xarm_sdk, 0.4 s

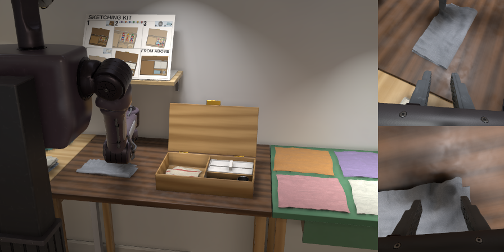R 521 -84 58, 0 0 -100, -12 -99 0, 58. L 435 182 143, 22 -63 -74, -94 -34 0, 29. Base. Camera -1003 -638 814, 92 16 -36, 17 -99 -1
right.set_servo_cartesian([521.1, -84.1, 58.4, -180.0, 0.1, -7.1])
right.set_gripper_position(446)
left.set_servo_cartesian([435.1, 181.8, 143.3, -179.9, -41.9, -70.5])
left.set_gripper_position(221)
base.move(0.0, 0.0, 0.0)

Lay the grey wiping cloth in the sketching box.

right.set_servo_cartesian([502.6, -48.9, 58.0, -180.0, 0.0, -7.0])
right.set_gripper_position(479)
left.set_servo_cartesian([434.9, 182.2, 143.6, -179.9, -41.9, -70.5])
base.move(-0.1, 0.0, 0.0)
